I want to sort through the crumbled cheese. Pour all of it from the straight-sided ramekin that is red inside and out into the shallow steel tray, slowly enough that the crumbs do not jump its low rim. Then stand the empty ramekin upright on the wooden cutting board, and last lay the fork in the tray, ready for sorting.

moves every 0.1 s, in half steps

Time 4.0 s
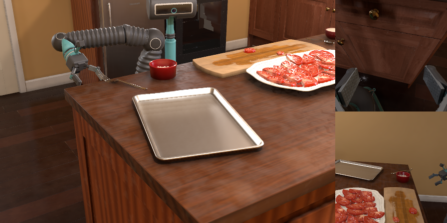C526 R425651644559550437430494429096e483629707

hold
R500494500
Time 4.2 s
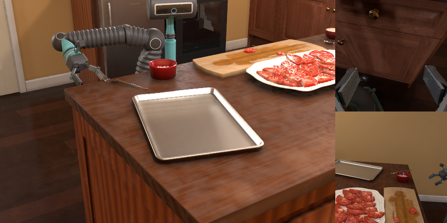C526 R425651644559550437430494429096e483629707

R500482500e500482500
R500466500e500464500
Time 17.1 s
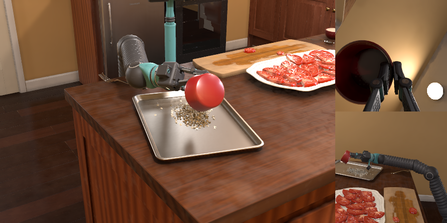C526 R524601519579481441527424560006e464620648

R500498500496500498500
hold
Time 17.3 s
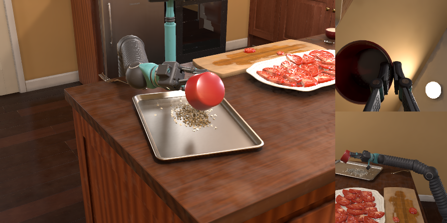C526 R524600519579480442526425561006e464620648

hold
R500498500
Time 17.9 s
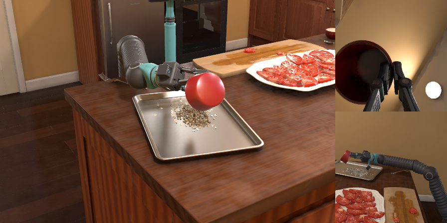C526 R524600519579480442526425560006e464620649

R506490522523496503500
R507486529532496502500
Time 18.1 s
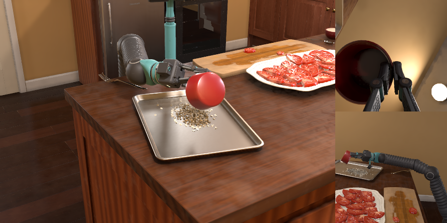C526 R525600521580486441526420555006e464619650

R509486534536496502500
R511488537538496503500
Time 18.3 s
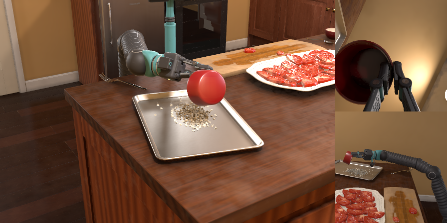C526 R526598525581494441526414543006e464617653

R510486539538496503500
R510488539538498503500
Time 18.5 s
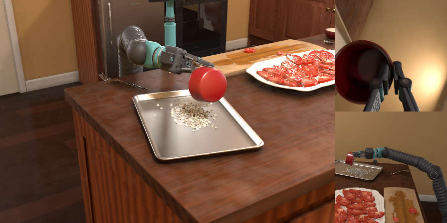C526 R527597529582504442526409531006e464616656

R511488541538500503500
R511490546539500501500
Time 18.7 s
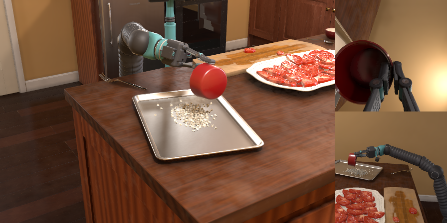C526 R528596534581513443528406518006e464615658

R512490548540500502500
R514488549540502504500
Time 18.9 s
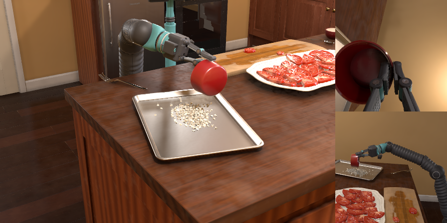C526 R529595538581520445528404507006e464615659

R513490551539504505500
R513490553537504505500
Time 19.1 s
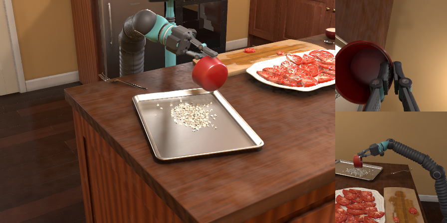C526 R530594544580532449531405489006e465614661

R514490556537506505500
R515492558539508505500
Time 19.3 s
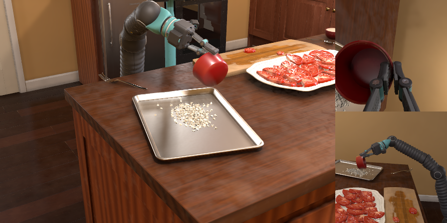C526 R531593549579538451532408479006e466614661

R515494558538508507500
R517498559536508507500
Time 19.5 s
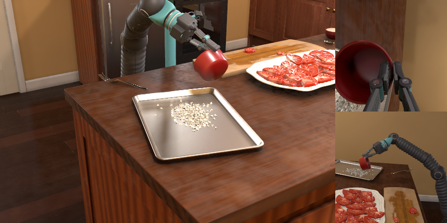C526 R533592557575549456534414462006e467614662

R516502561536510508500
R514504564536512508500
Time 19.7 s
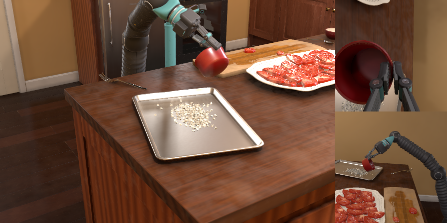C526 R535593563572557460534421449006e468614662

R515506563537512511500
R515508563535514510500
